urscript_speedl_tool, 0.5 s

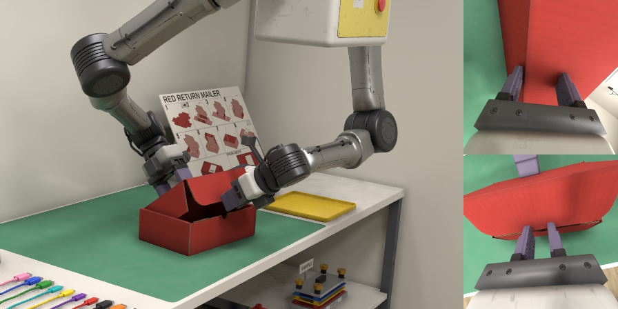R 32 436 1647, -62 60 50, 63 0 78, 26. L -93 450 1739, 52 74 -42, 58 -67 -47, 61. Camera 546, 1 20 98, 100 -7 0

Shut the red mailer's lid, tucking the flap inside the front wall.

speedl(in_tool([-0.019, -0.001, 0.035, 0.00, -0.36, -0.01]), a=5) # right
rq_move(185) # right
speedl(in_tool([0.001, -0.013, 0.016, 0.00, 0.00, 0.00]), a=5) # left
rq_move(91) # left
